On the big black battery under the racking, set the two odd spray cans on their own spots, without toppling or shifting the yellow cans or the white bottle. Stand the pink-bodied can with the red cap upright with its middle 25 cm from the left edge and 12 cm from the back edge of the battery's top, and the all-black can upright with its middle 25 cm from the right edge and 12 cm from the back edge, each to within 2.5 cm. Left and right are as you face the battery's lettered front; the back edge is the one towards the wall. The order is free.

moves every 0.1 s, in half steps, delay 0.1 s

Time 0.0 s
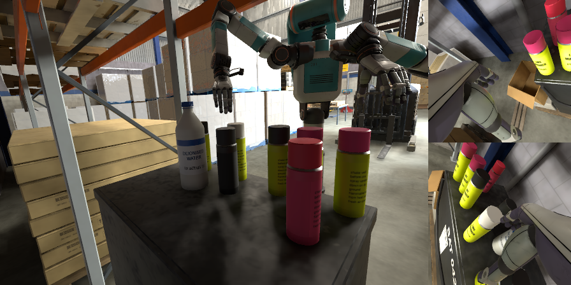C512 R513511451500600500497500400093t515490622i521603619m504605623r487605619l472602598e519400525 L615510398500600500503500600093t515510622i521397619m504395623r487394619l472399598e695483439

hold
Re494508513
Re485522528
R499498502e480530539
Re480532541
Re481534538 L501498503
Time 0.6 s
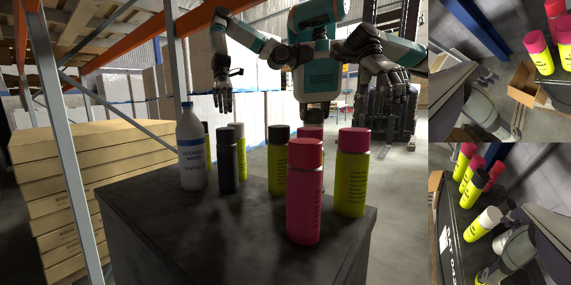C512 R513511451500600500497500400093t515490622i521603619m504605623r487605619l472602598e516406533 L615510398500600500503500600093t515510622i521397619m504395623r487394619l472399598e695483439

Re488528527
hold
hold
hold
R506496481498504499500i500499500m500499500
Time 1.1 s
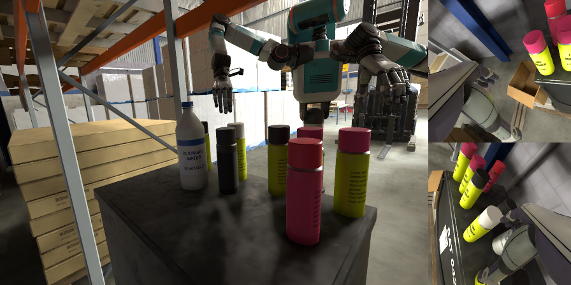C512 R513511451500600500497500400093t515490622i521603619m504605623r487605619l472602598e514410536 L615510398500600500503500600093t515510622i521397619m504395623r487394619l472399598e695483439

R512490457497510497500t500504500i500496501m500496500r500496500l500497502
R517486436496516494500t500505500m500495500r500495500
R518482419493520490500t500505500m500495500l500497502
R521480407491524490500t500505500m500495500r500496500l500497502
R525482399491530490500t500503500m500497500r500497500
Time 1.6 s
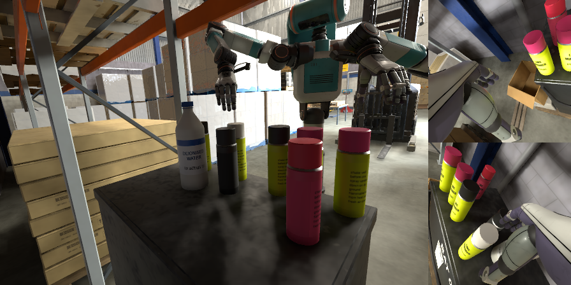C512 R518507432506600495481496402088t515496622i521600620m504599623r488600620l472598601e506424531 L615510398500600500503500600093t515510622i521397619m504395623r487394619l472399598e695483439

R526486398490532487500i500503499
R525490399489532486500t500510501i500498501m500497500
R523496403489532486500t500501500i500502500m500499500
R523500408490534487500i500499501e511684422
R523502408490534487500i500497501m500501500e532652407
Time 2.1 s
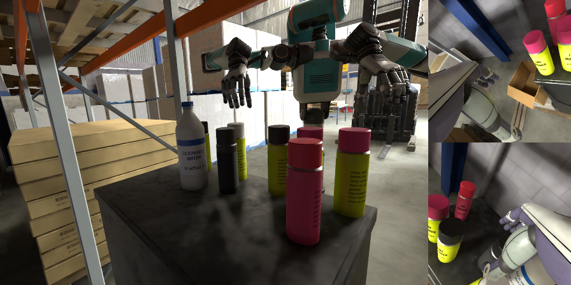C512 R524505405516597483450493413083t515501622i521601620m504596623r488598620l472596601e501466513 L615510398500600500503500600093t515510622i521397619m504395623r487394619l472399598e695483439

R527504405490532489500
R529508405490532489500t500499500i500497501
R529506405490532489500t500499500
R528506403490532489500
R527506398490534489500
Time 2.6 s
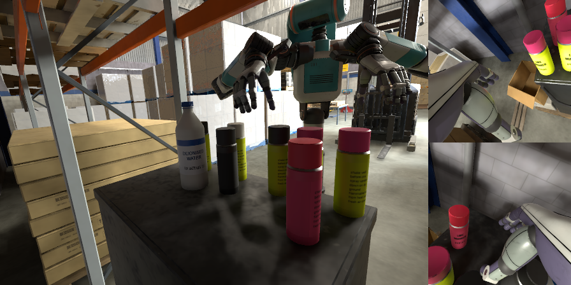C512 R531507378521593469425494434083t515498622i521597621m504597623r488598620l472596601e517489485 L615510398500600500503500600093t515510622i521397619m504395623r487394619l472399598e695483439

R528508397490532489500
R530506397490530489500
R527504405491526491500
R522504416492520494500e566482429
R517504436493514495500
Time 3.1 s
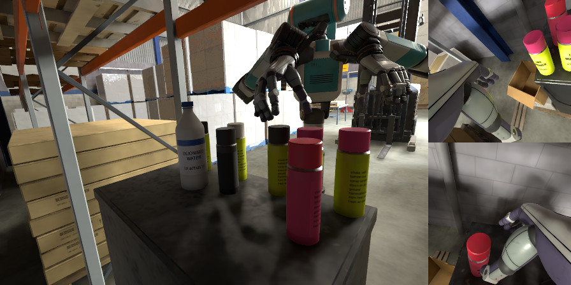C512 R539509350521588456410499456083t515498622i521597621m504597623r488598620l472596601e538491461 L615510398500600500503500600093t515510622i521397619m504395623r487394619l472399598e695483439

R511502455496510498500
R504500476
R501498494497502501500
hold
hold
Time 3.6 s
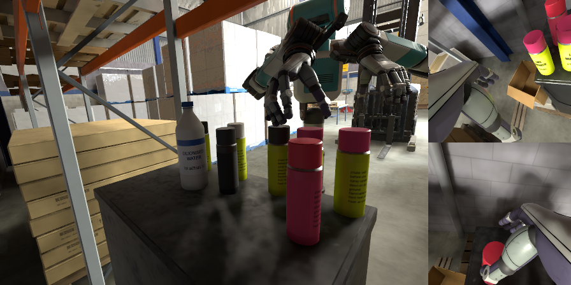C512 R540509344519586454408500461083t515498622i521597621m504597623r488598620l472596601e544489456 L615510398500600500503500600093t515510622i521397619m504395623r487394619l472399598e695483439

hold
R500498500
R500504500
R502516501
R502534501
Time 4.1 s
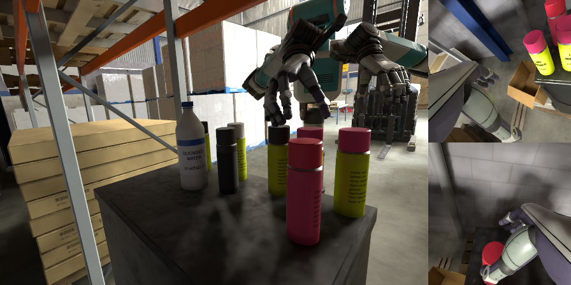C512 R540511344519586454408499461083t515498622i521597621m504597623r488598620l472596601e544489456 L615510398500600500503500600093t515510622i521397619m504395623r487394619l472399598e695483439

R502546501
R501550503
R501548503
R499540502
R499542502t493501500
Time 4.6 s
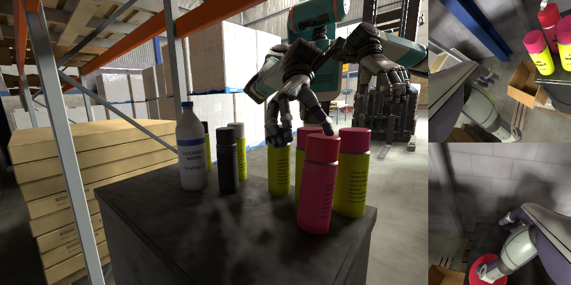C512 R541520344521586452408500461085t526497622i521597621m504597623r488598620l472596601e545493458 L615509399500600500503500600093t515510622i521397619m504395623r487394619l472399598e695483439

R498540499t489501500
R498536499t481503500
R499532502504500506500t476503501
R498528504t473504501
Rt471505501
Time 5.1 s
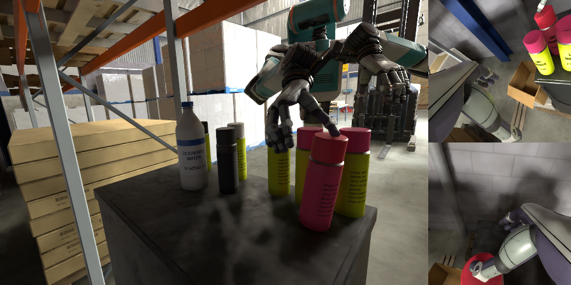C512 R541522344523585452408502461087t532495621i521597621m504597623r488598620l472596601e546494458 L615509399500600500503500600093t515510622i521397619m504395623r487394619l472399598e695483439

Rt475505501
Rt469507499
Rt471508499
Rt469509499
Rt468509498
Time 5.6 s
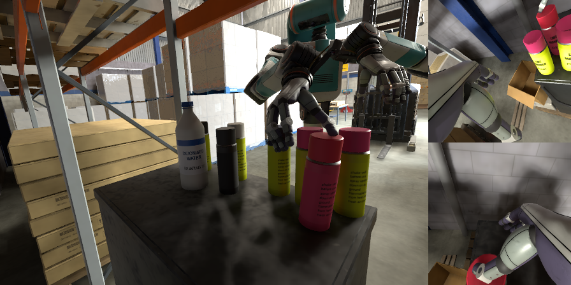C512 R541521344524585452408503460086t525496621i521597621m504597623r488598620l472596601e545494458 L615509399500600500503500600093t515510622i521397619m504395623r487394619l472399598e695483439

Rt467509497
Rt470509497
Rt471509497
hold
Rt474508497
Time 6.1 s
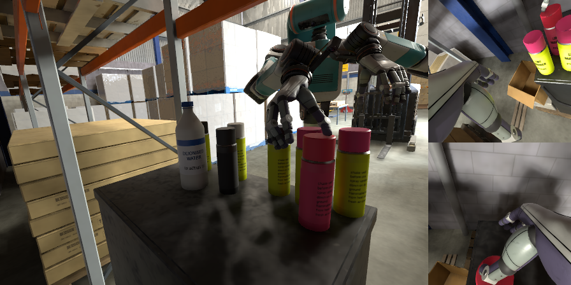C512 R541519344524585452408504460083t516498621i521597621m504597623r488598620l472596601e545493458 L615509399500600500503500600093t515510622i521397619m504395623r487394619l472399598e695483439

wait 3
Rt479507497
hold
Rt480507498
R496548498t481506498
Rt482506498
Rt482506499
R498538499t483506499
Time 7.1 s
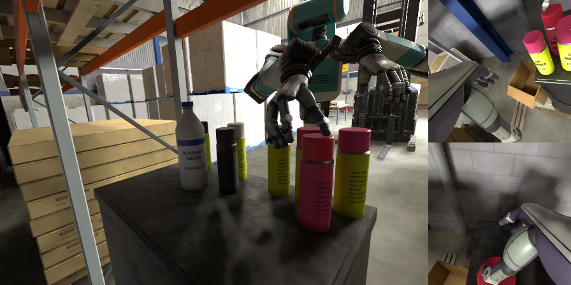C512 R541519344524585453408504460083t514498621i521597621m504597623r488598620l472596601e545493458 L615509399500600500503500600093t515510622i521397619m504395623r487394619l472399598e695483439

R498526499t483506499
R499508497t484506499
R498486499t486506499e494492499
R497468503
R497454503t496503500
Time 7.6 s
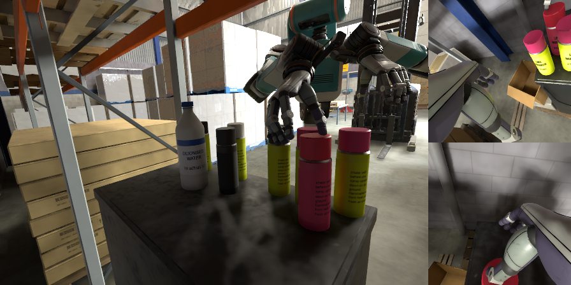C512 R541517344521586454408502461080t502502621i521597621m504597623r488598620l472596601e545492457 L615510398500600500503500600093t515510622i521397619m504395623r487394619l472399598e695483439

R499454502t510497501
R502466501t514495501 L502500501
R502484501
Rt506498500
hold
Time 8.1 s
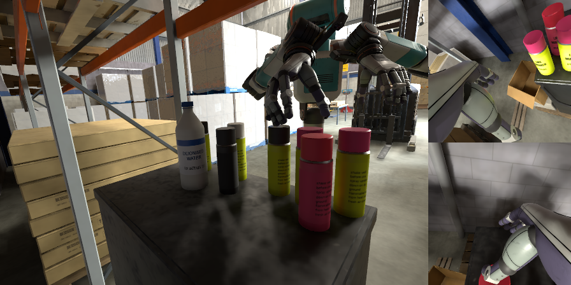C512 R540509344520587454408500461083t514499622i521597621m504597623r488598620l472596601e544489456 L615510398500600500503500600093t515510622i521397619m504395623r487394619l472399598e695483439

Rt501499500
hold
hold
hold
hold
hold
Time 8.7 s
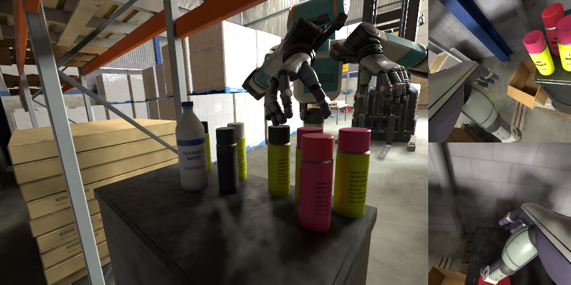C512 R540509344520586454408500461083t515498622i521597621m504597623r488598620l472596601e544489456 L615510398500600500503500600093t515510622i521397619m504395623r487394619l472399598e695483439

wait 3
R511500509
R523500521
R537500534
R544506539
R536528531
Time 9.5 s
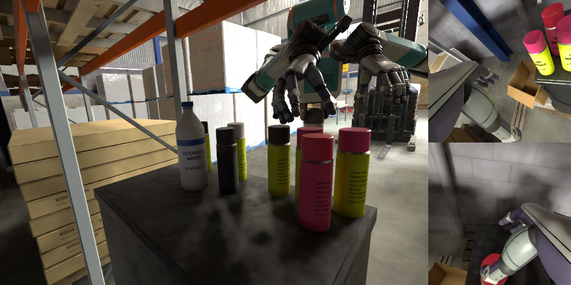C512 R548509350519586453408500461083t515498622i521597621m504597623r488598620l472596601e543494460 L615510398500600500503500600093t515510622i521397619m504395623r487394619l472399598e695483439

R524550519
R513560510e500522515
R505558504
R499544502
R502528501
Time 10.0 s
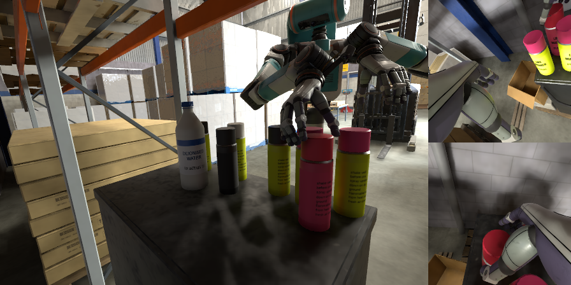C512 R551524353520586454408500461084t515498622i521597621m504597623r488598620l472596601e543500464 L615510398500600500503500600093t515510622i521397619m504395623r487394619l472399598e695483439

R500514500
R500504500
hold
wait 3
R501496503
hold
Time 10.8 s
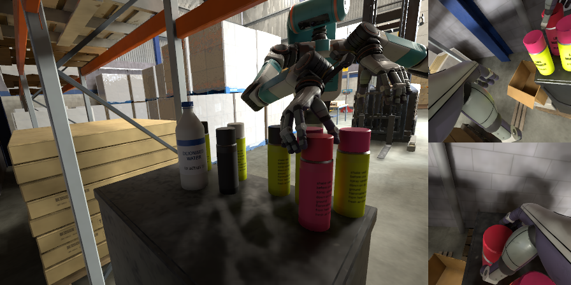C512 R551526353520586454408500461084t515498622i521597621m504597623r488598620l472596601e543500464 L615510398500600500503500600093t515510622i521397619m504395623r487394619l472399598e695483439

hold
R500500500
hold
Rt500502500i500498500m500498500r500499500l500499501
Rt500505500i500495501m500495500r500495500l500496502
Rt500508500i500492502m500492500r500492500l500493503
Rt500510500i500491501m500490500r500490500l501492503
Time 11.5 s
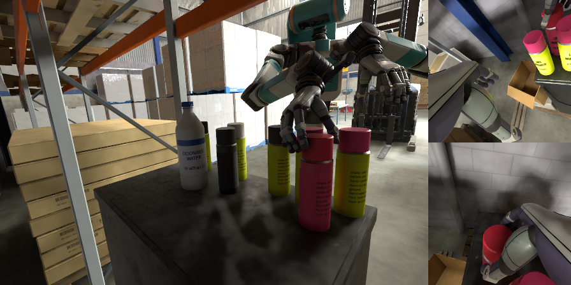C512 R551525353520586454408500461077t515501622i521593622m504594623r488595620l472594603e543500464 L615510398500600500503500600093t515510622i521397619m504395623r487394619l472399598e695483439

Rt500510500i500490501m500489500r500489500l501491503
Rt500508500i500498500m500489500r500489500l500490503
Rt500507500m500489500r500489500l500490502
Rt500501500i500499500m500499500r500495500l500496501
Rt501508499i500491500m500497499
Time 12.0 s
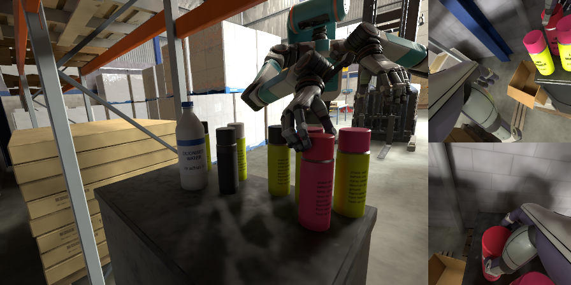C512 R551525353519586454408500461058t515511622i521586623m504582624r488577620l472578607e543500464 L615510398500600500503500600093t515510622i521397619m504395623r487394619l472399598e695483439

Rt501521496i499483500m500493498
R500498500t502530493i499481499m500489498
R499488502t502530493m500489498
R501480503t502533490i500478497m501485497r500497500l500497500
R500472500m501484497r500495500l500495501
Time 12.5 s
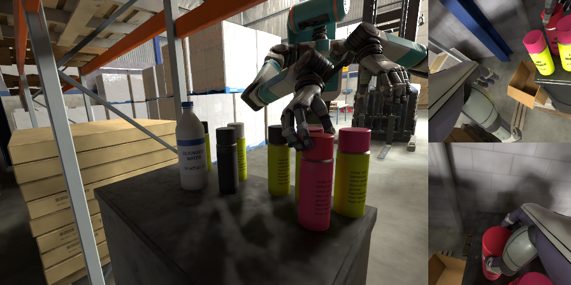C512 R551524353520587454408500461053t514513622i521581623m504582623r488577620l472579607e543500464 L615510398500600500503500600093t515510622i521397619m504395623r487394619l472399598e695483439

R500472500t503534490i500479497
R499478502i499481497m500485497r500495499
hold
hold
R501496503
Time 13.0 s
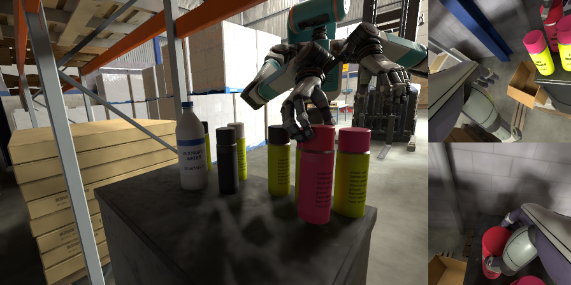C512 R551520353520586454408500461052t515513623i521580623m504581623r487575619l472575608e543499463 L615510398500600500503500600093t515510622i521397619m504395623r487394619l472399598e695483439

R498496504
R481496503
R462496503
R442496503501502498500
R429498503501504498500
R416494502500504500500e469480510
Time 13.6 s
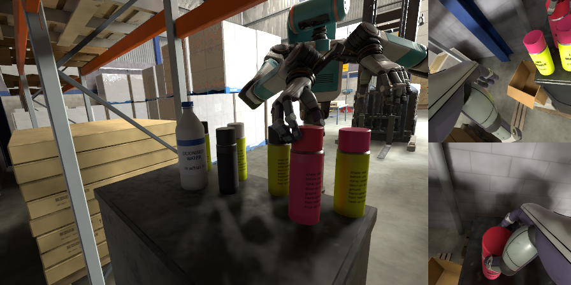C512 R541520353520587454408501462052t515513623i521580623m503581623r487575619l472575608e539497465 L615510398500600500503500600093t515510622i521397619m504395623r487394619l472399598e695483439

R411496504501504498500
R406494505501506498500
R409496503
R411496502501504498500
R411496504501506498500
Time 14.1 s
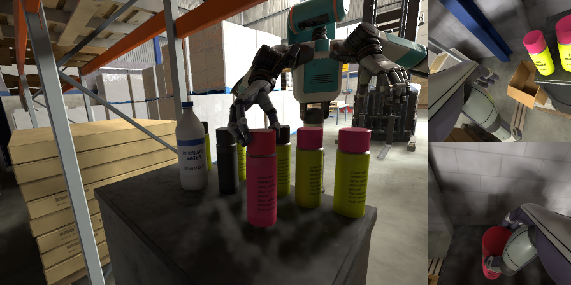C512 R516521353519587454406502465052t515513623i521580623m503581623r487575619l472575608e533492466 L615510398500600500503500600093t515510622i521397619m504395623r487394619l472399598e695483439

R412496505
R418500503500504500500
R433506503
R451512502500502500500
R472516503
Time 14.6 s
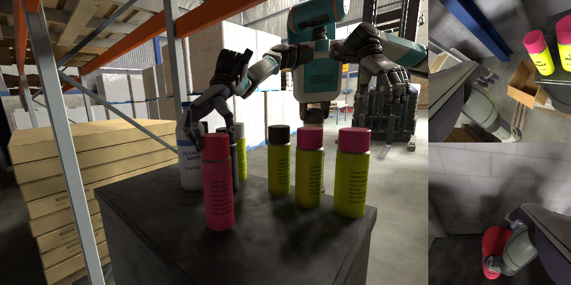C512 R495522354519587454405504468052t515513623i521580623m503581623r487575619l472575608e532486463 L615510398500600500503500600093t515510622i521397619m504395623r487394619l472399598e695483439

R488514501
R497510501
hold
hold
Rt501526494i500485499m501489498r500498500
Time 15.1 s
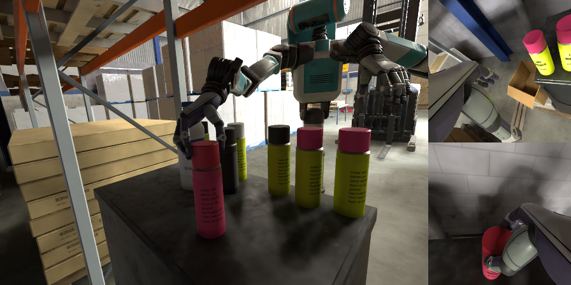C512 R492525354519587454405504469053t515513623i521580623m504581623r487575619l472575608e533485462 L615510398500600500503500600093t515510622i521397619m504395623r487394619l472399598e695483439

Rt500509499i500495500m500496500r500499500
R501496503t500499500i500501500m500501500r500501500
Rl500501500
Ri500501500m500501500r500501500l500502500
R499496502t500500499m500501500r500501500
Rt500497500i500503500m500503500r500503500l500504499
Rt500493499i500506500m500506500r500509500l500508498
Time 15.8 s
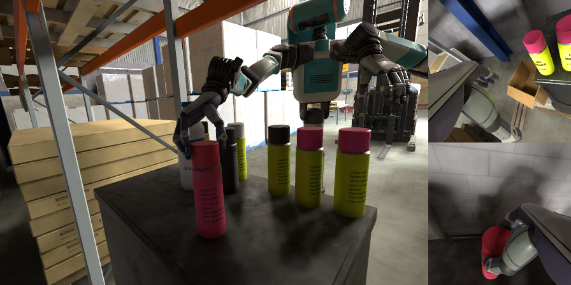C512 R492525354519587454405504469058t515510623i521583623m504584623r487576619l472576607e533485463 L615510398500600500503500600093t515510622i521397619m504395623r487394619l472399598e695483439

R502498501t500491499i499509500m500508500r500513500l500513497
Rt500493499i500509499m500510500r500514500
Rt500493500i500509499m500511500r501512500l500511496
Rm500507500r501509500l499508497
Ri500503499m500503499
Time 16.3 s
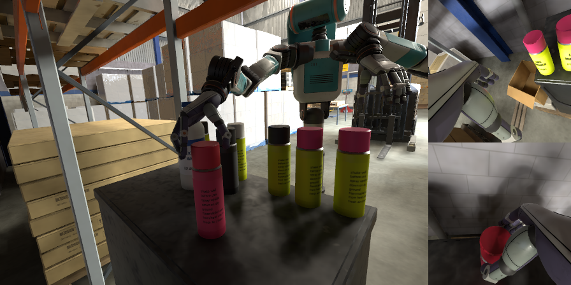C512 R492525354519587454405504469083t515499622i521596621m503598623r488595620l472594602e533485463 L615510398500600500503500600093t515510622i521397619m504395623r487394619l472399598e695483439

Rt500499500m501499500r500502500
R499486502
R499472502m500499500
R499450502
R503432503502500501500e483474503
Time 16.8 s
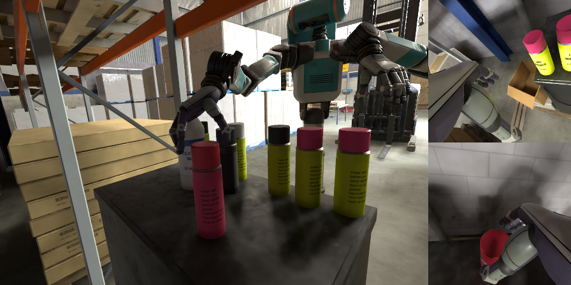C512 R492519354519587454405504469084t515498622i521597621m504597623r488597620l472596602e532484463 L615510398500600500503500600093t515510622i521397619m504395623r487394619l472399598e695483439

R508428526507494503500
R516440553514486508500
R522468573519480513500
R526494584522478514500
R528508585524476515500
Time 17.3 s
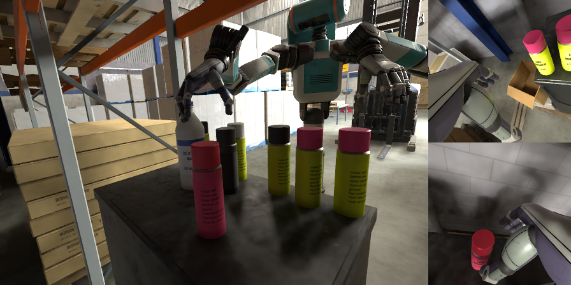C512 R496507369515593468410500457084t515498622i521597621m504597623r488597620l472596602e521483475 L615510398500600500503500600093t515510622i521397619m504395623r487394619l472399598e695483439

R529510583524474515500
R529510583526474516500
R529508583526476516500
R528508580522478514500
R525510577519480513500e468472558
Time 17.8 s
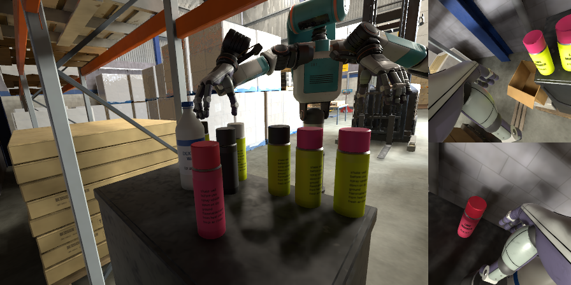C512 R503509390506599489420498440084t515498622i521597621m504597623r488597620l472596602e512483489 L615510398500600500503500600093t515510622i521397619m504395623r487394619l472399598e695483439

R520508564516484509500
R515506546511490505500
R509504524
R503500508503498499500
hold
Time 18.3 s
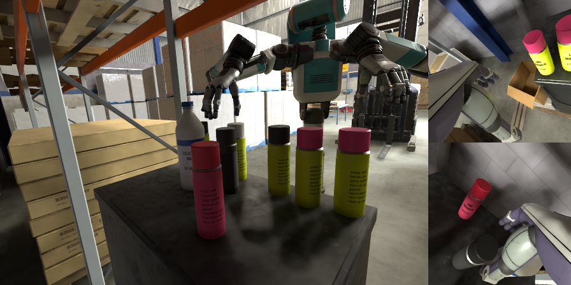C512 R507511402500600499427500432084t515498622i521597621m504597623r488597620l472596602e506477500 L615510398500600500503500600093t515510622i521397619m504395623r487394619l472399598e695483439

hold
R500512500
R502526501
R502538501
R500544500
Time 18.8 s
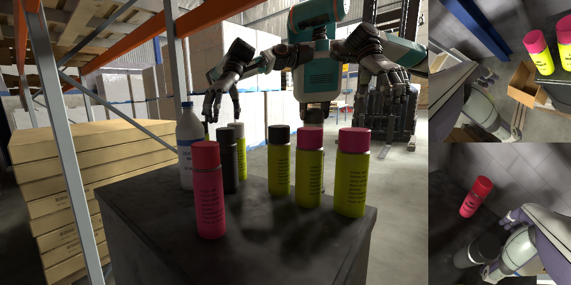C512 R507515402500600500427500432084t515498622i521597621m504597623r488597620l472596602e507478500 L615510398500600500503500600093t515510622i521397619m504395623r487394619l472399598e695483439

R499544502
R499540502
R502530501
R502520501
hold
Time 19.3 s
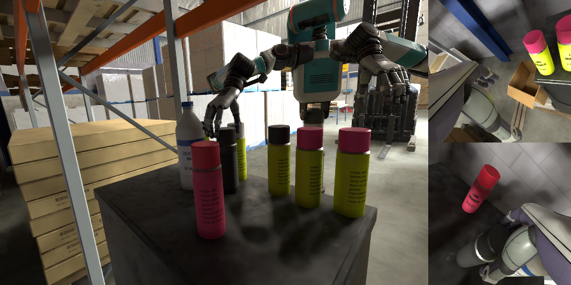C512 R507526402500600500427500432084t515498622i521597621m504597623r488597620l472596602e507481501 L615510398500600500503500600093t515510622i521397619m504395623r487394619l472399598e695483439

hold
hold
Rt500503500i500485502m500497500r500498500l500497501
Rt500507500i500482502m500493500r500494500l501495502
Rt500510500i500481501m500490500r500491500l501492503
Rt500511500i500497500m500489500r500489500
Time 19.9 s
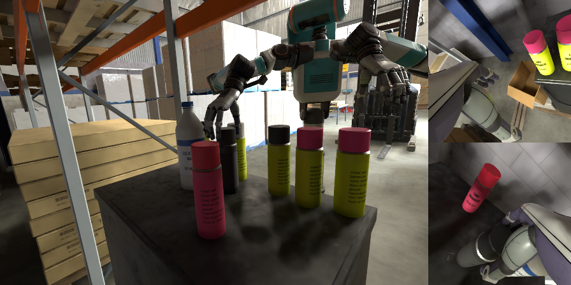C512 R507526402500600500427500432071t516502622i521583623m504592623r488594620l472592603e507482501 L615510398500600500503500600093t515510622i521397619m504395623r487394619l472399598e695483439

Rt499510500i500502500m500489500r500489500l500493502
Rt499508500m500489500r500489500l500493502
Rt500506500m500489500r500490500l500493502
Rt500501499i500494500m500499499r500495500l500494502
Rt501515498i499487500m501496499
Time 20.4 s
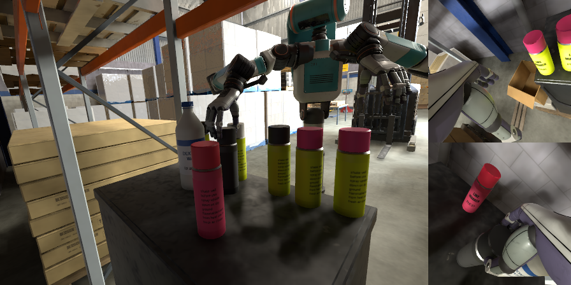C512 R507526402500600500427500432055t515511622i521583623m504581624r488577620l473581607e507481501 L615510398500600500503500600093t515510622i521397619m504395623r487394619l472399598e695483439

Rt502529494i499481499m501492498
R502494501t502532492i499481498m501491498
R502486501t502534491i499477497m500487498r500499500l500498500
R500476500t502533490m500486497r500496500l500496501
R499470502499500502500
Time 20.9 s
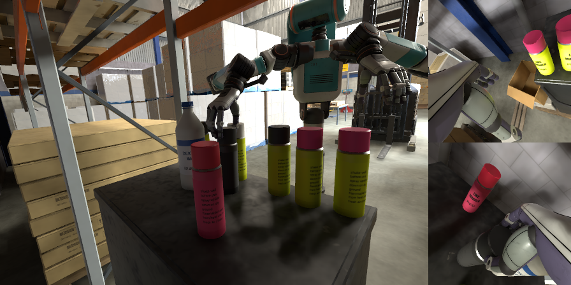C512 R507525402501600500427500431052t515513623i521581623m504581623r488576620l473577607e507481501 L615510398500600500503500600093t515510622i521397619m504395623r487394619l472399598e695483439

R499474502
hold
hold
R502496501
hold
